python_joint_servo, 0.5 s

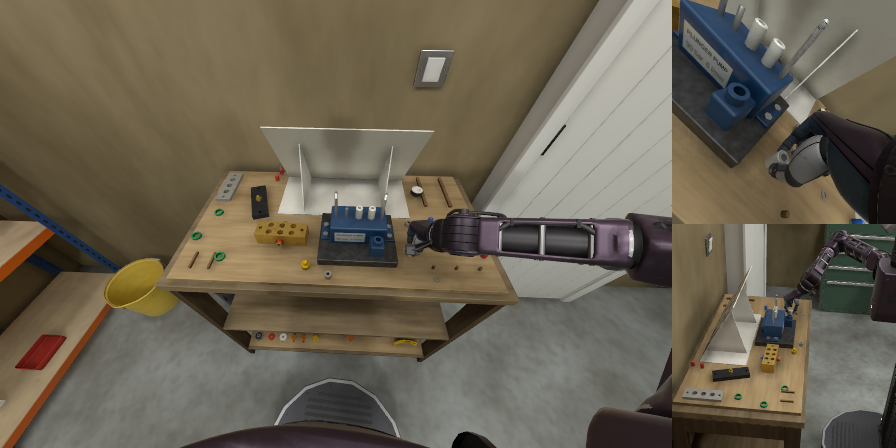R joints 100 53 -122 123 41 -54 81, 477 -151 65, 0 0 -100, 98 17 0, 6, tips 13 25 104, 13 51 105, 5 37 55, -8 34 49, -18 34 44. Torso joints 659. Base. Head 6 49. Camera 129 5 538, 65 7 -75, 11 -99 0
arm.servo_j([1.744, 0.921, -2.133, 2.146, 0.713, -0.936, 1.421])
arm.gripper.move(0.006)
arm.move_thumb(0.013, 0.025, 0.104)
arm.move_index(0.013, 0.051, 0.105)
arm.move_middle(0.005, 0.037, 0.055)
arm.move_ring(-0.008, 0.034, 0.049)
arm.move_little(-0.018, 0.034, 0.044)
torso.move(0.659)
base.move(0.000, 0.000, 0.000)
head.move(0.106, 0.854)

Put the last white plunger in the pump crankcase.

arm.servo_j([2.002, 0.807, -2.031, 2.138, 1.098, -1.044, 1.304])
arm.gripper.move(0.000)
arm.move_thumb(0.013, 0.032, 0.102)
arm.move_index(0.014, 0.045, 0.103)
arm.move_middle(0.005, 0.038, 0.054)
arm.move_ring(-0.009, 0.035, 0.048)
arm.move_little(-0.018, 0.035, 0.043)
